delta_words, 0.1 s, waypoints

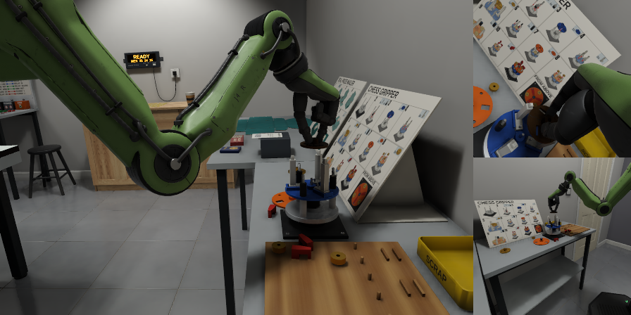R 149 152 661, 1 100 -1, 93 0 37, 3, tips 15 34 124, 16 60 125, 7 45 63, -10 43 56. Base. Camera 352, -1 27 96, 100 5 0

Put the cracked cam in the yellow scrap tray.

R right 11 up 10 near 11 ccw 2 close 3t501510497i501490497m500499500r500500500 B500500500
